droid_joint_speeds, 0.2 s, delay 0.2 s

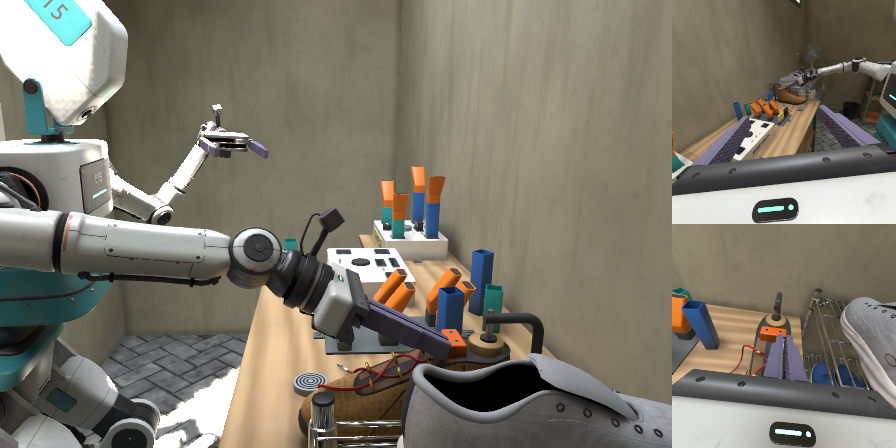R joints 111 72 -121 82 -121 22 43, 681 -547 143, 88 -12 -45, -14 -99 0, 5. L joints 33 50 18 101 -58 89 -31, 439 273 323, 32 -94 -15, -94 -33 7, 128. Torso joints 214. Base. Camera 445 -1091 431, 18 96 -22, 98 -18 1

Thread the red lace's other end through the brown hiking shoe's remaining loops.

[0.23, 0.15, 0.16, -0.04, 1.96, 0.30, -2.31, 1.00, -0.01, -0.01, -0.01, 0.01, -0.01, 0.00, -0.01, 0.00, 0.006, 0.000, 0.000, 0.00]
